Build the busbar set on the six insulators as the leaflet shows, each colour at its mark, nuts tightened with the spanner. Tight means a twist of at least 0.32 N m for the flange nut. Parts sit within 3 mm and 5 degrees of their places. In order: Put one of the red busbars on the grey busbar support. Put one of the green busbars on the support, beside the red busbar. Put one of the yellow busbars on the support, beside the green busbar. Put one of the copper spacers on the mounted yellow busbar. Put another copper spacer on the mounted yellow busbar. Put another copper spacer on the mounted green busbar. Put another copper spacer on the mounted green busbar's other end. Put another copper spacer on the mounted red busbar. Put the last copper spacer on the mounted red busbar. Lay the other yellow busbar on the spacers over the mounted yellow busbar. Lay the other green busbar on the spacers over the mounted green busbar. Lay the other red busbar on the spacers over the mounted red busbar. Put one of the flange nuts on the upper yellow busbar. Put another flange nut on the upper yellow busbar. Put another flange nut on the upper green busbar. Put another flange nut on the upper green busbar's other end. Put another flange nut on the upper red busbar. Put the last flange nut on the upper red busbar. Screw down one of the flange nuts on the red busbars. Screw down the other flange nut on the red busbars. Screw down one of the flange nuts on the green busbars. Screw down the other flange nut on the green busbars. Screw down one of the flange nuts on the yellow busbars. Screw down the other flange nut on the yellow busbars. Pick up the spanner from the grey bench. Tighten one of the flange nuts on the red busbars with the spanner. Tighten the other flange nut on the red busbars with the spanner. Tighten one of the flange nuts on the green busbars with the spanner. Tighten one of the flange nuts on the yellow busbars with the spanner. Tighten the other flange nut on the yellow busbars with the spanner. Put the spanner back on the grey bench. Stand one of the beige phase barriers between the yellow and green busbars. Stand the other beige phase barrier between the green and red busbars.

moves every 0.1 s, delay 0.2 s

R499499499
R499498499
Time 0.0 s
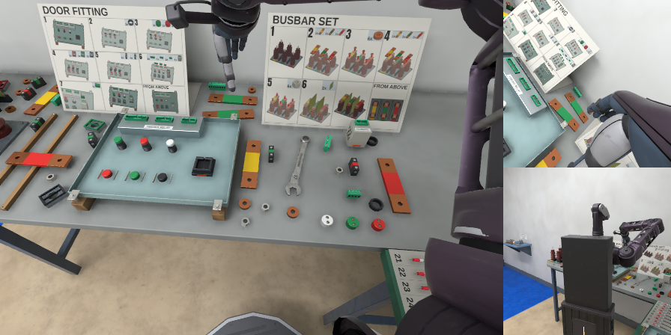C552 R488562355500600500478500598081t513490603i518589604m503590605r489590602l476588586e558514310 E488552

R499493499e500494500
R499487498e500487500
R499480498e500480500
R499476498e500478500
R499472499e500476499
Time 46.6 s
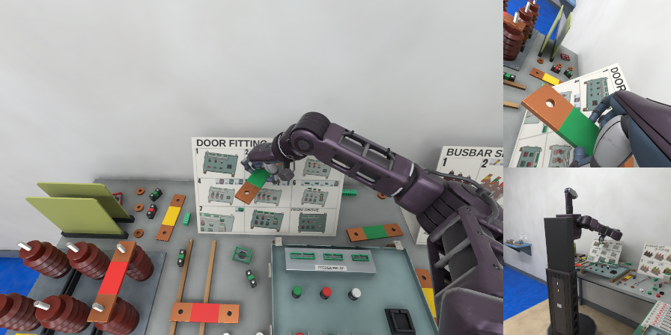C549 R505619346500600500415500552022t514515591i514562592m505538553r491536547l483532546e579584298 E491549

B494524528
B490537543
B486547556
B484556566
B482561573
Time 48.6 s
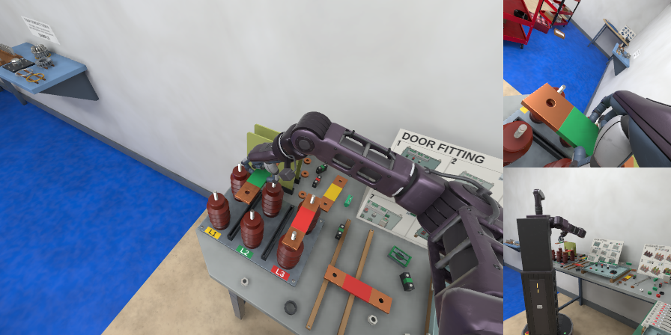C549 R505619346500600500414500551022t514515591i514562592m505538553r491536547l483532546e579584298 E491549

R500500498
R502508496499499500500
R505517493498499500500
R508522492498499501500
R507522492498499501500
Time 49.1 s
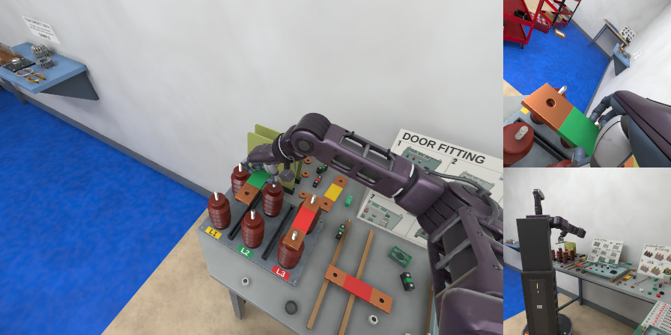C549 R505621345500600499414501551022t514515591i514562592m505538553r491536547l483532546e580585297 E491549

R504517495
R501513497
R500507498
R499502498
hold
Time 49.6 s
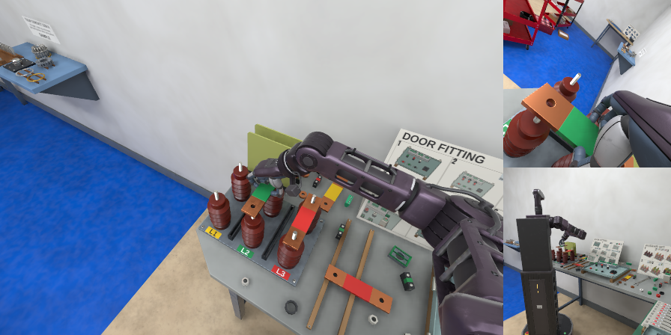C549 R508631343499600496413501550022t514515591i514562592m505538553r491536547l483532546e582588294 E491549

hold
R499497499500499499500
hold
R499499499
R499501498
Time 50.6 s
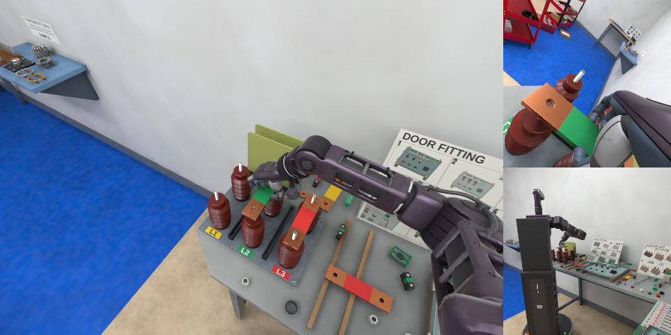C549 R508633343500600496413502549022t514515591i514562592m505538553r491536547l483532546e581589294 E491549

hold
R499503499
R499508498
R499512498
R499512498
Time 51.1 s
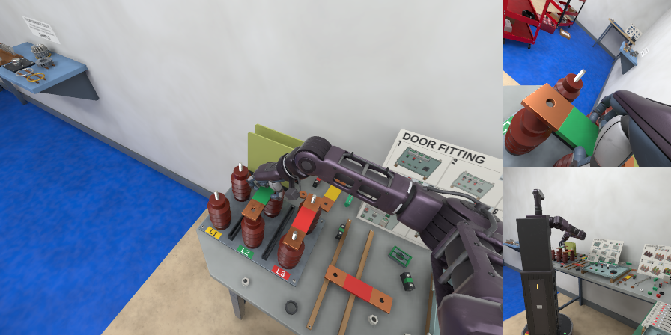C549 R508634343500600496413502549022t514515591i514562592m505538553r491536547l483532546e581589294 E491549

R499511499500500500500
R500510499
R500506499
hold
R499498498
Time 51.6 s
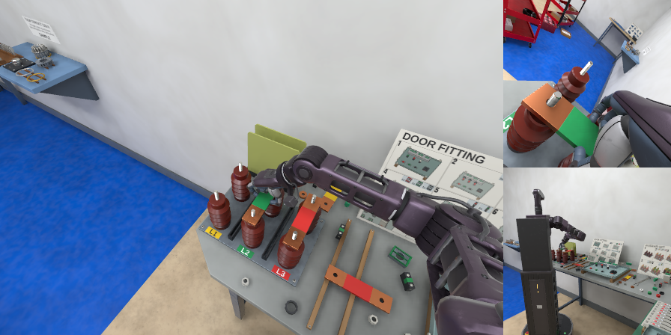C549 R508641343500600496413502549022t514515591i514562592m505538553r491536547l483532546e580592293 E491549

hold
hold
R499499499t500508498i501492497
Rt500499500i500499500
Rt500498500i500502500
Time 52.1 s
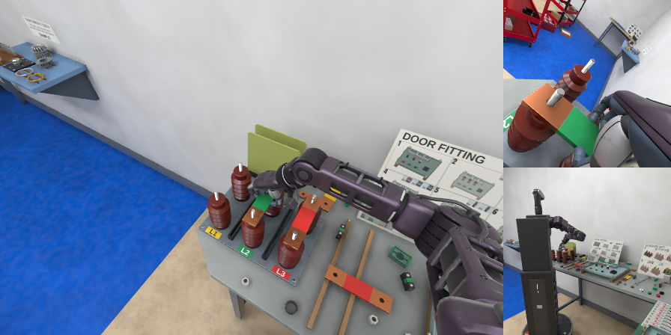C549 R508641343500600496413502549023t514515591i514562592m505538553r491536547l483532546e580592293 E491549

Rt500496500i500504500
Rt499493501i499508500m500499502r500500501l500500501
Ri499507501m500499506r500498505l500500503
Rt499498500m500499506r500499504
Ri500501500m500500505r500498503l500500502
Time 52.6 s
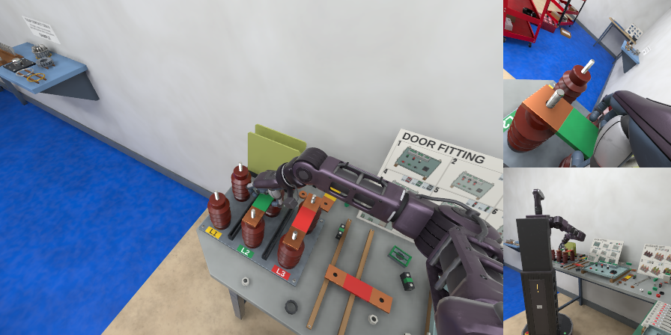C549 R508641343500600496413502549034t514507593i513571593m505537557r491535550l482532548e580592293 E491549

R499494499m500500504r500499504
R499483499l500500501
R499469499501500500500r500501503
R499458499502500500500m500500501r500500502l501501501
R499455499503500500500r500500501
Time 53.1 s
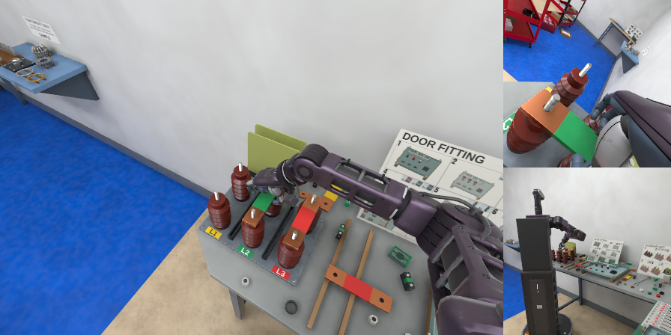C549 R508635343500600496413501549033t513508592i513571592m505536562r491534554l482532549e581590294 E491549

R499460499502500499500
R499472499501500499500
R499486499
R499496499
hold
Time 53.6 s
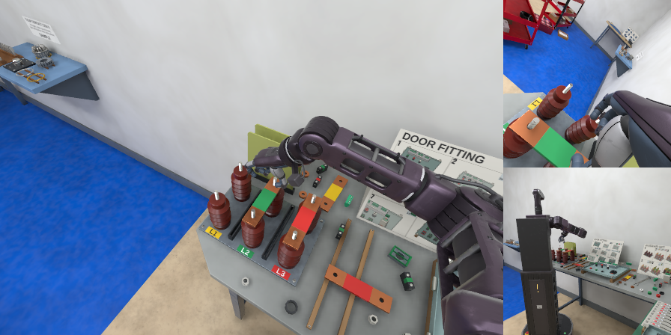C549 R508618343500600500413501549033t513508592i513571592m505536562r491534555l482533550e583583296 E491549

hold
Rt503502501i500502501m500500501
Rt523515503i500515503m500499512r500500504l500500501
Rt541533497i503531501m498524538r499508529l500499511
Rt541550484i506538493m498568536r495543545l494517533
Rt520557472i508528490m499585510r494579525l484551532
Rt494549472i507515491m501563487r495573499l484568507
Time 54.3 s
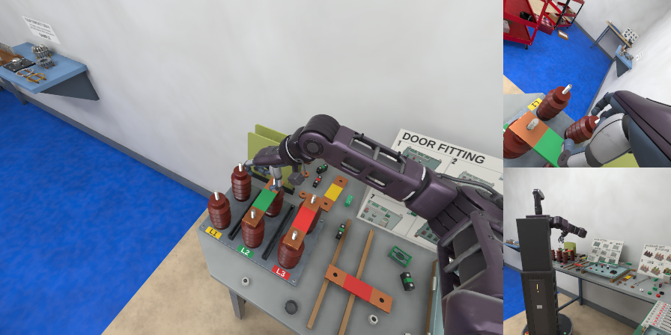C549 R508618343500600499413501549030t547529594i514595596m504547593r491535576l483532558e583583296 E491549

Rt485530481i504507494r498541485l487550489
Rt491511493i501500500m500506495r500512492
Rt496496504i495482514m499482511r501495503l498503497
Rt494483511i492455523m499442513r502461514l502483511
Rt485471511i494433517m501420484r505428496l511449509
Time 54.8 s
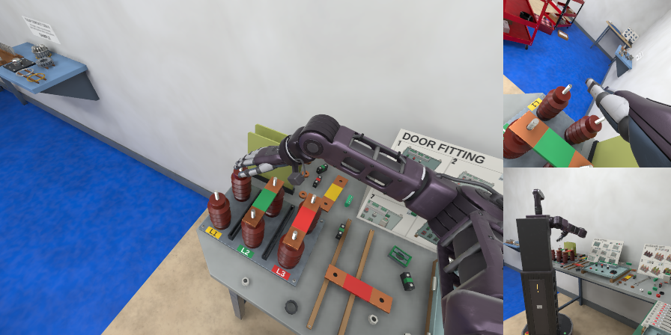C549 R508618343500600499413501549021t551586562i522616586m504623591r485616588l464601574e583583296 E491549

Rt476464503i498444505m502438461r505431464l516438485
Rt476469495m502473463r503461459l512456466
Rt484479496i500490498l508484469
Rt491490497i500497499m501499494
Rr500500495l501499495
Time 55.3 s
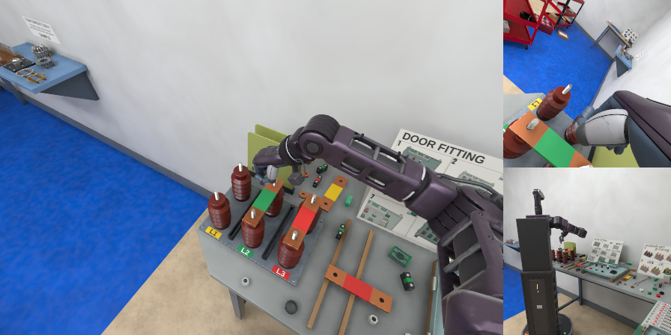C549 R508618343500600499413501549000t524544570i514543605m505537566r491534562l480533559e583583296 E491549

Rt498498498i500497499m500500499r500501496l501500498e504491502
Re507480505
Re508471507
R499499499e507470507
Re505470507
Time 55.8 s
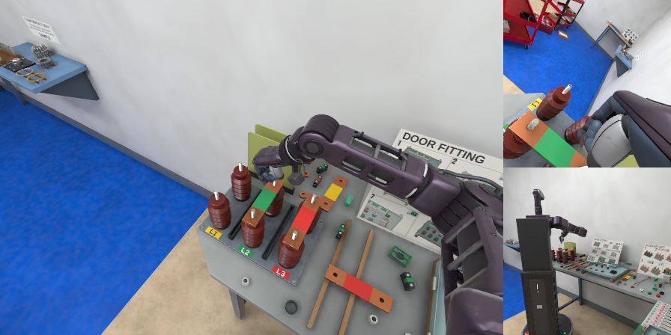C549 R508618343500600500413501549000t518537567i514540605m505536563r492534556l482532550e585577298 E491549

Re503471507
Re501470507
Re499470507
Re497470507
Re495470507
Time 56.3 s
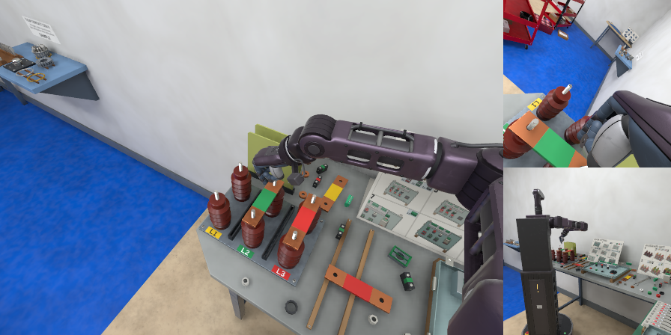C549 R508619343500600500413501549000t518537567i514540604m505536563r492534556l482532550e586562302 E491549

Re494471507
hold
hold
hold
hold
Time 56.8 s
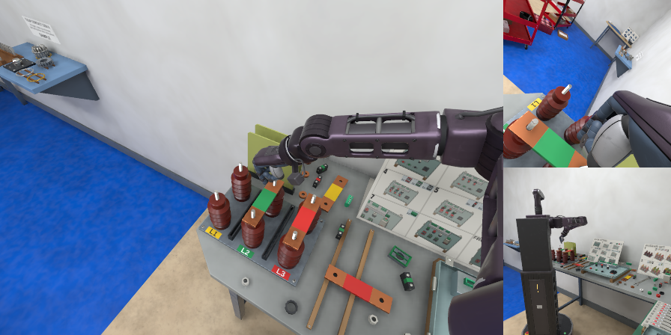C549 R508618343500600499413501549000t518537567i514540604m505536563r492534556l482532550e584552304 E491549

hold
R515503505502504503500
R532506510503509506500
R548510515504513508500
R554511517504515509500
R555512518504516509500
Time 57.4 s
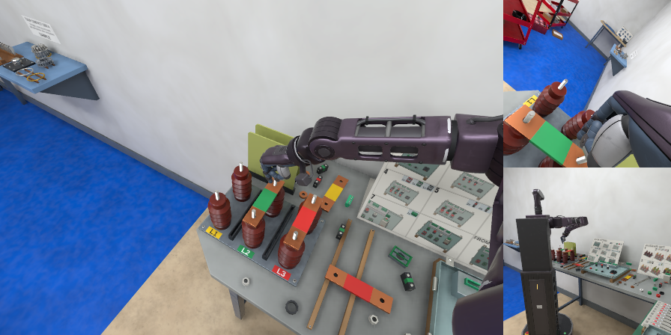C549 R516620346495600502417495556000t518537567i514540604m505536563r492534556l482532550e592554297 E491549

R555511518505517509500e522505474
R555511518506517509500
R554512518506516509500
R549517516506515507500
R542521514505513506500
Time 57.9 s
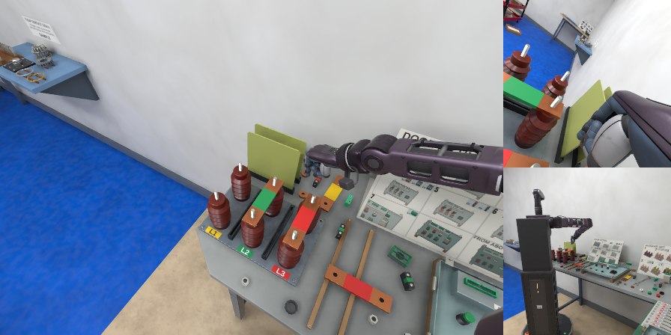C549 R543625356481597513438477575000t518537567i514540604m505536563r492534556l482532550e602558285 E491549

R530524510504509504500
R520525506503506503500
R510527503
R505530501501502501500
R502533500
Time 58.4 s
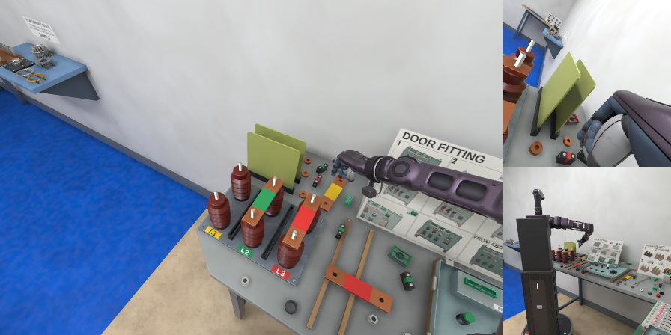C549 R560637362476594524454468582000t518537567i514540604m505536563r492534556l482532550e602573279 E491549

R500535500501501500500
R499536500
R498536499
R498534499
R499530499
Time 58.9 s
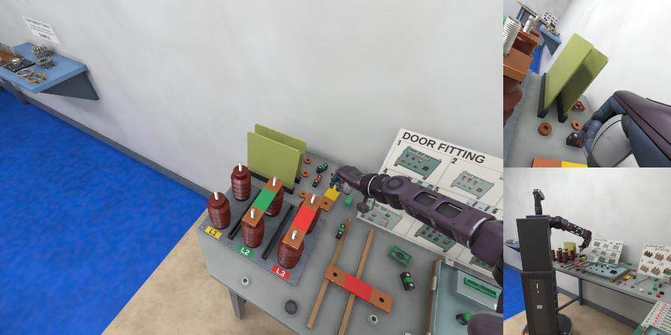C549 R561654363475594525455467583000t518537567i514540604m505536563r492534556l482532550e595590277 E491549

R499519499
hold
hold
hold
hold
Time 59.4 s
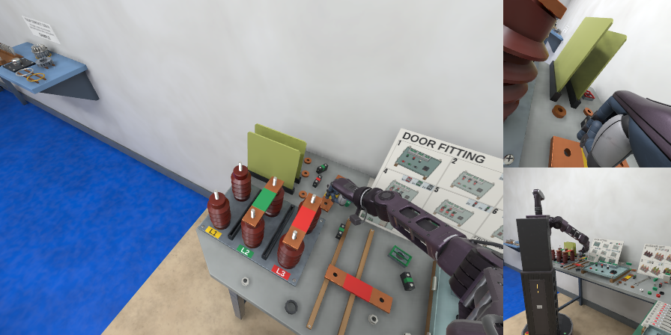C549 R561664363476594525455467583000t518537567i514540604m505536563r492534556l482532550e590597277 E491549

R499499500
R499499501
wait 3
R501505499
R502511498
R501514498
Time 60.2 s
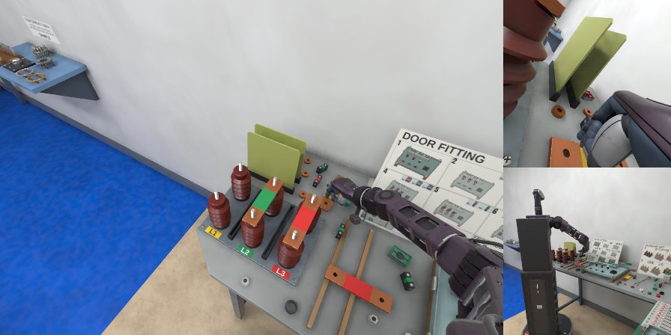C549 R561664363476594525455467583000t518537567i514540604m505536563r492534556l482532550e589598277 E491549

R500512499e491506504
R500511499e491504504
R500509499e491505503
R499506499
hold
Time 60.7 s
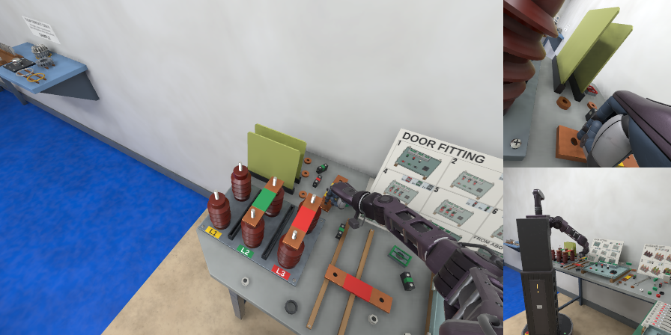C549 R562671363476594525455466583000t518537567i514540604m505536563r492534556l482532550e584602278 E491549

hold
R493501497
R488501494
R484501492
R484500493
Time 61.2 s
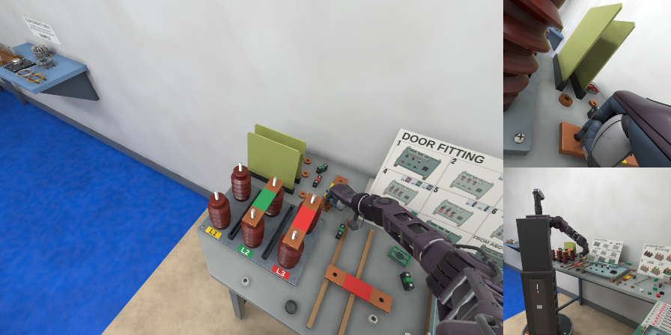C549 R561672362476594525455466583000t518537567i515539604m505536563r492534556l482532550e585602278 E491549

R484500493
R487497494
R491487495
R495474498
R499460500
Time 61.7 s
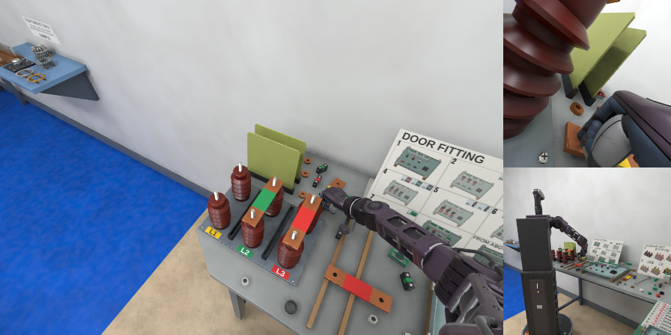C549 R555671359476594525455467583000t518537567i514541605m505536563r492534556l482532550e588601276 E491549

R499453500
R499458499
R499466498
R499481499499500500500
hold
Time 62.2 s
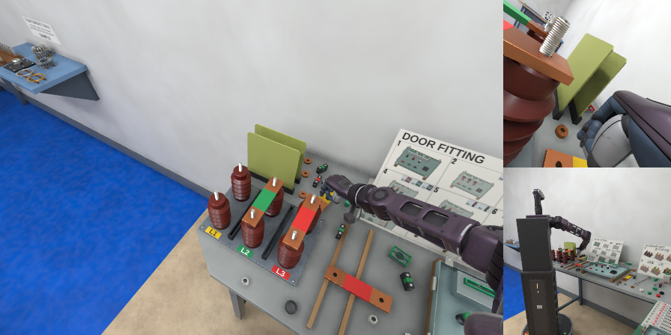C549 R554652359476594525455466583000t518537567i514540605m505536563r492534556l482532550e599582279 E491549

hold
R498499499
R498499499
hold
R499505500
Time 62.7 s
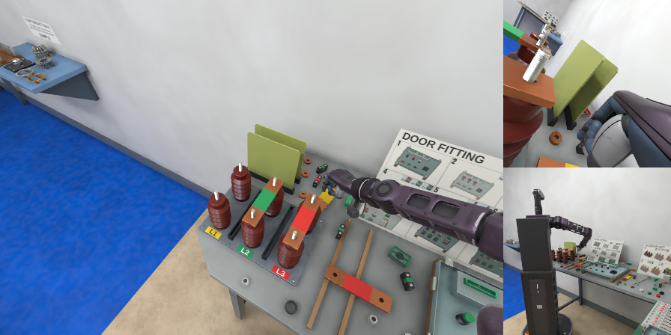C549 R554649359476594524455467583000t518537567i514540605m505536563r492534556l482532550e600579279 E491549

R500515501
R501525501
R501530501
R502530502e482531495
R502530502e480529497
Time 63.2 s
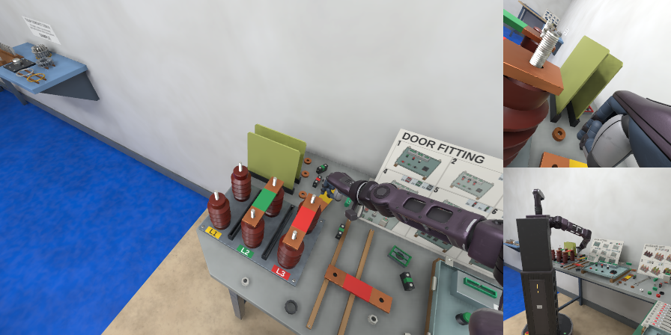C549 R555656359476594524455467583000t518537567i514540605m505536563r492534556l482532550e596589277 E491549

R502526501e481525498
R500521500e484519498
R500515500e487513500
R499512500
R499508500
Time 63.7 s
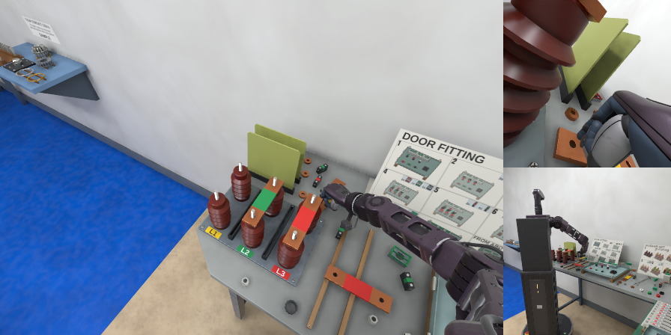C549 R556669360476594524455467583000t518537567i514540605m505536563r492534556l482532550e587601277 E491549

R499504499
hold
hold
hold
hold
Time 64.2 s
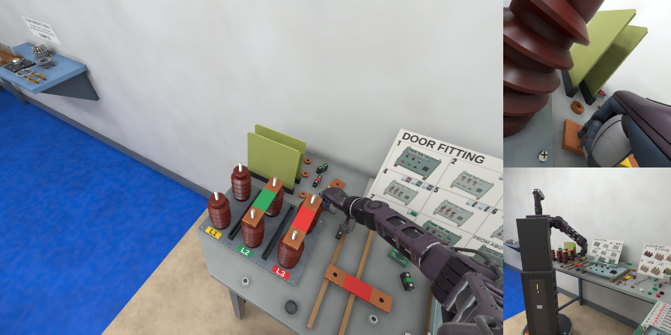C549 R556672360476594524455467583000t518537567i514540604m505536563r492534556l482532550e585602277 E491549

R499500500
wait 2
R495500495
R491500492
R490498491
R492492493
R495479496i500499500
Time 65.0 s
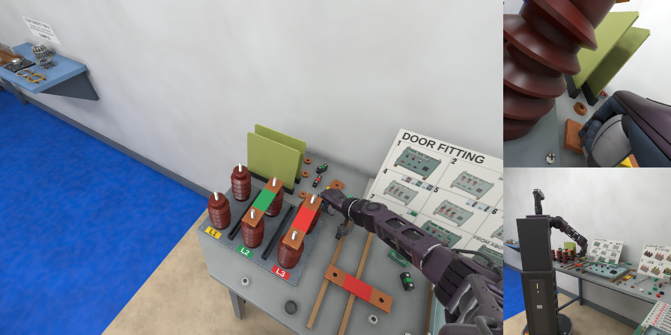C549 R554672358476594524455467583000t518537567i514541605m505536563r492534556l482532550e586602275 E491549

R497467498
R499465499
R499470499
R499482499
hold
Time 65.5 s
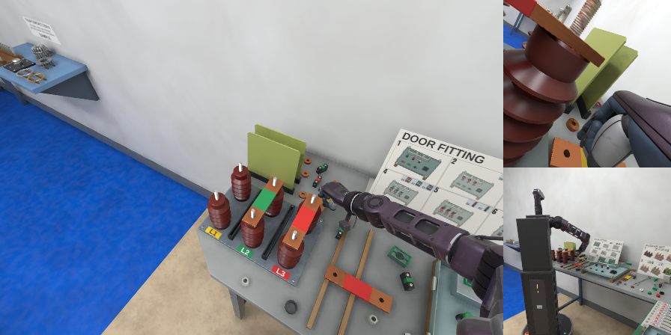C549 R553660357476594524455467583000t518537567i514541605m505536563r492534556l482532550e596590277 E491549

hold
hold
B499497502
B497487510
B494474520
B491461530
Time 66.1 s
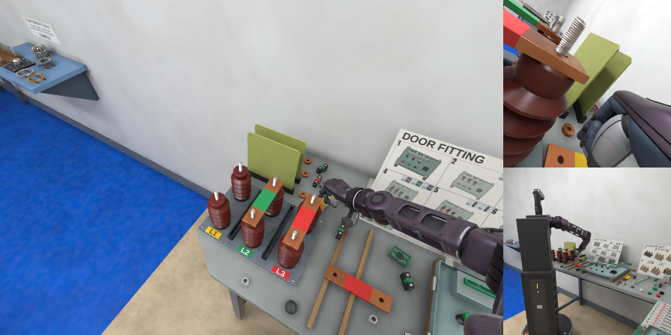C549 R554657357476594524455467583000t518537567i514540605m505536563r492534556l482532550e598588277 E491549

B488454535
B488451538
B489452537
B490458532
B492470524
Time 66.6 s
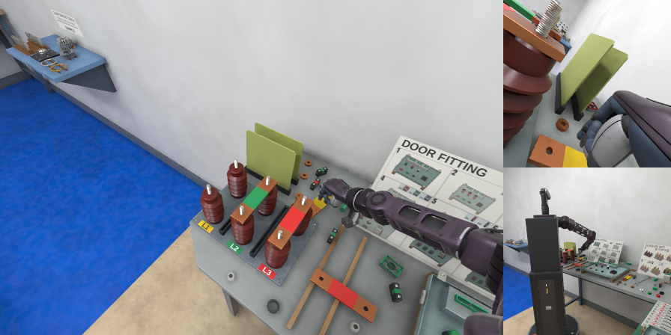C549 R553658357476594524455467583000t518537567i514540605m505536563r492534556l482532550e598588279 E491549

B496483513
hold
hold
hold
hold
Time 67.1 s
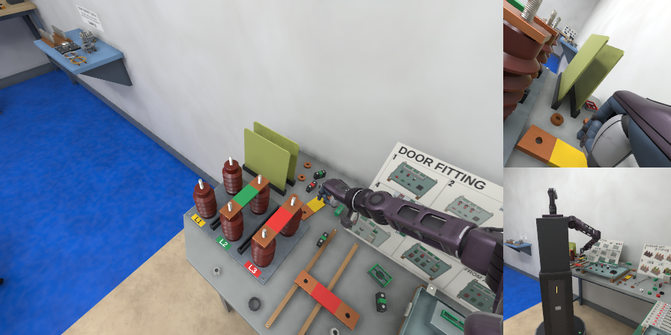C549 R552658357476594524455467583000t518537567i514540605m505536563r492534556l482532550e596587278 E491549

hold
hold
hold
hold
hold
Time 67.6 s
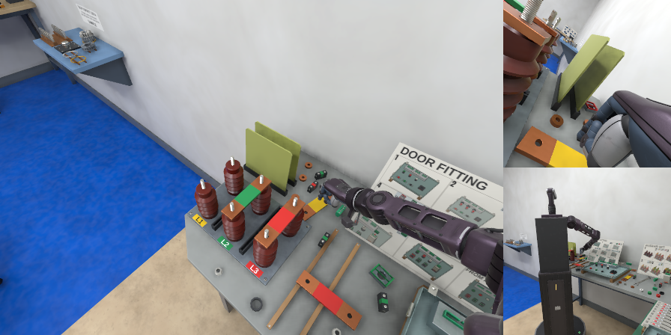C549 R553658357476594524455467583000t518537567i514540605m505536563r492534556l482532550e597588277 E491549

hold
hold
Rt499500507i499507502
Rt498493525i498523504
Rt496473535i498538501
Rt496457527i499538497
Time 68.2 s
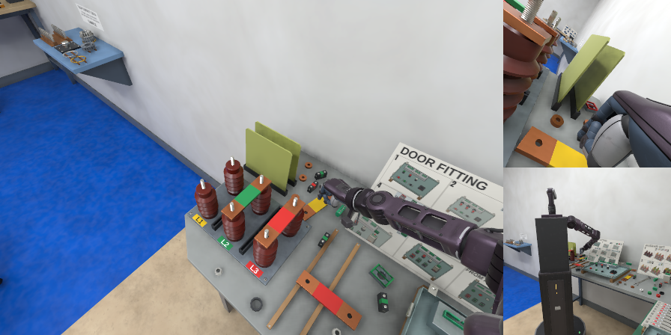C549 R553658357476594524455467583000t517537577i513549607m505536563r492534556l482532550e597588277 E491549

Rt497462511i500527495
Rt499477500l501500500
Rt500490498
Rt500496499
hold
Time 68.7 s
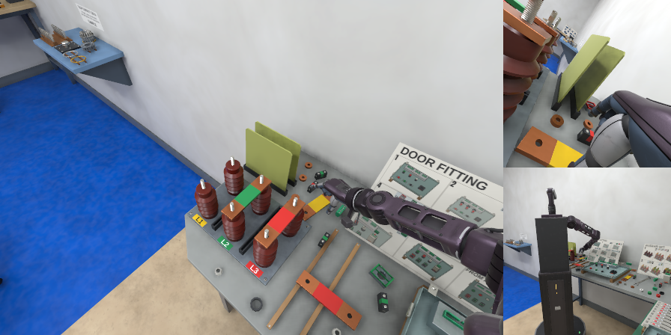C549 R553658357476594524455467583059t513489603i512585605m505536563r492534556l482532550e597588277 E491549

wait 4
Re499504497
hold
Re499508494
Re498510493
hold
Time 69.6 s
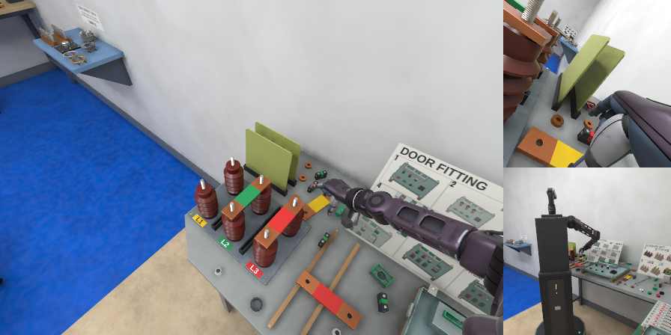C549 R553658357476594524455467583059t513489603i512585605m505536563r492534556l482532550e596589276 E491549

Re499506495
hold
hold
hold
hold
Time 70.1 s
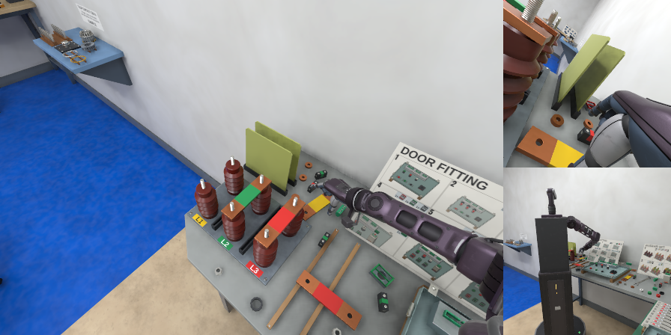C549 R553658357476594524455467583059t513489603i512585605m505536563r492534556l482532550e596592274 E491549

R498489501499499499500t500508501i500494498
R499480502497498497500t500512497i500488491
R501483506493497493500t500514491i500488489e505466523
R502492509490496489500t500511488i500496493
R503498512488495486500t500504493i500498494
R503500511488494486500t500501498i500500499
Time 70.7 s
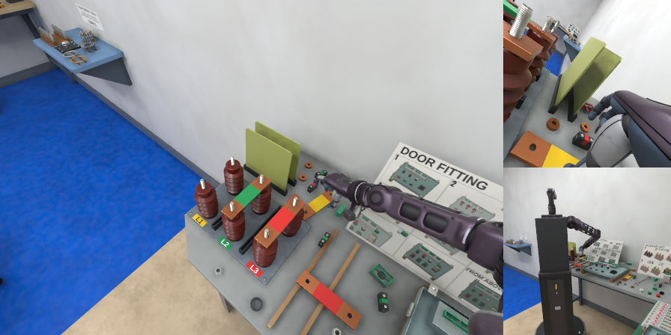C549 R553653359481597518451475583037t513504598i512572596m505536563r492534556l482532550e597581282 E491549

R502506508490495489500t500505500i501494498m500500499r500500499l500500499
R501512505493497492500t500501498i500499499r500499500
R500521503496498495500t500503500i500497499r500500499
R500526501t500507499i501493498m500500498r500500498l500501498
R499528500t500499498i500501499m500500501r500500501l500500501
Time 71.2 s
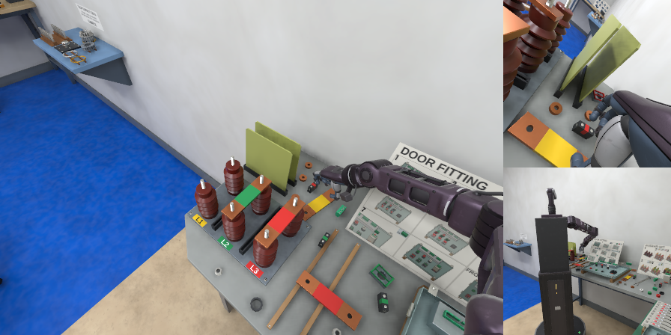C549 R556656363499600501442499582031t513509593i513569593m505536562r492534555l482532550e590582290 E491549

R499526499t500497498m500500501r500500501l500500501
R499516498
R499506499i500502500
hold
hold
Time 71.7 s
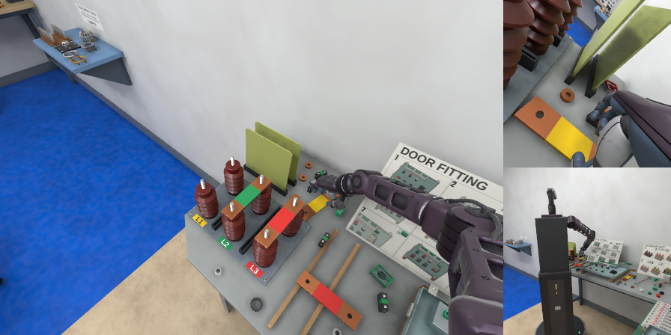C549 R556667363500600500441500581031t513509591i513569592m505536562r492534555l482533550e585589290 E491549

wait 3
R499498499
hold
hold
R499499499
hold
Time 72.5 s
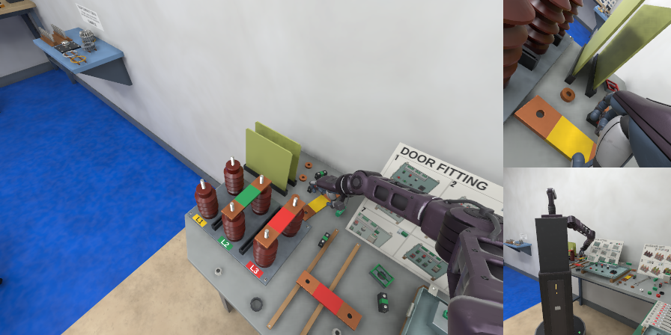C549 R556667363500600500441500581032t513509591i513570592m505536562r492534555l482533550e585589291 E491549

hold
R499507499
R499514499
R498516499
R499514499
R499512499
R499510498
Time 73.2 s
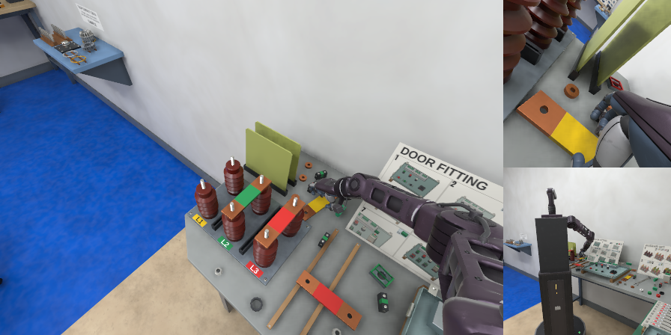C549 R556673363500600500441500581032t513509591i513570592m505536562r492534555l482533550e581593291 E491549

R499506499
hold
hold
hold
Rt500505500i500495500
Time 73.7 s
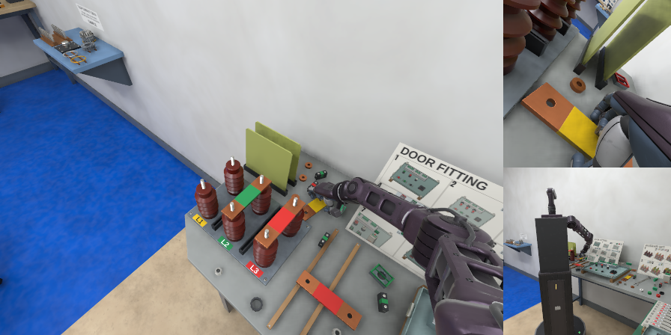C549 R556676363500600500442500581032t513508591i513570592m505536562r492534555l482533550e579595291 E491549

hold
R499500499i500495500
Rt501504499i501495500
Rt501504500i501495500
Rt500499500i500499500
Rt500505499i501494498m500500499r500500499l501500499
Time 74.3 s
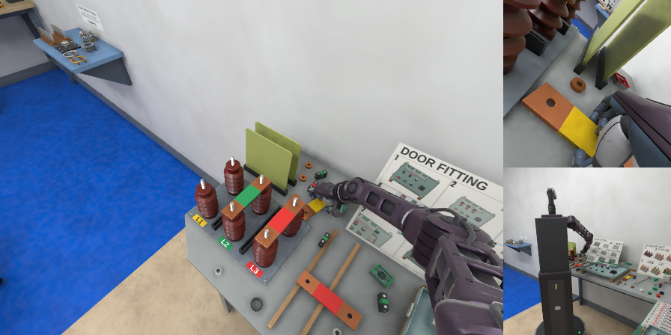C549 R556676363500600500441500581024t513513591i514563592m505536562r492534555l482533550e579595291 E491549

Rt501511497i502489496m500500497r500500497l501500498
Rt501515496i502485494
Rm500500497r500500498l501500498
Rt502516496i503484494m500500497r500500498l501500498
Rr500500498
R499497499m500500497r500500498l500500498
R499493499
